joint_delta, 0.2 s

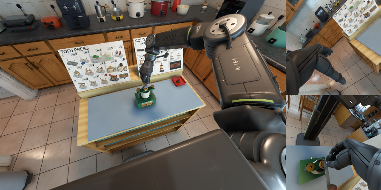R joints 106 29 -131 71 152 -81 -118, 508 -169 1041, -2 0 -100, -75 66 1, 20, tips 13 22 104, 20 55 105, 5 55 105, -8 36 47, -18 35 43. L joints 67 124 -59 121 107 -56 1, 326 489 1186, 0 0 -100, -100 0 0, 81, tips 13 10 103, 18 -89 104, 3 -89 105, -11 -90 102, -24 -88 86. Torso joints 805. Base. Head -17 54. Camera 123 -19 1465, 55 -17 -81, -29 -96 0

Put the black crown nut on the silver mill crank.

R490445447459542507428485t501514496i499493498m501493497r500500500l500500501 L501501501503500500502500 B500500500
